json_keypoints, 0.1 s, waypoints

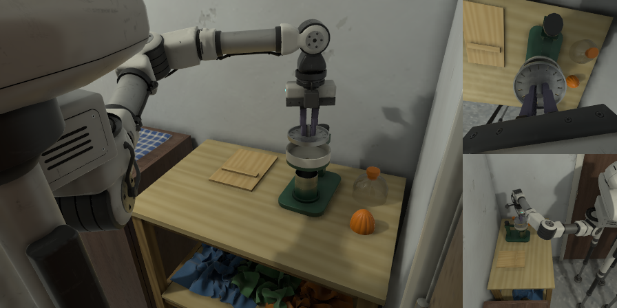R 751 -120 216, 0 -1 -100, 48 -88 1, 13. Base. Camera 43 -417 593, 69 53 -50, 58 -81 -7
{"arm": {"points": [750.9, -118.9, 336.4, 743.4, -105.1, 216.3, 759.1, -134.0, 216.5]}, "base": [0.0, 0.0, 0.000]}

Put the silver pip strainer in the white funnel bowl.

{"arm": {"points": [751.0, -120.0, 331.4, 745.7, -109.2, 211.3, 758.1, -132.1, 211.5]}, "base": [-0.1, 0.0, 0.000]}
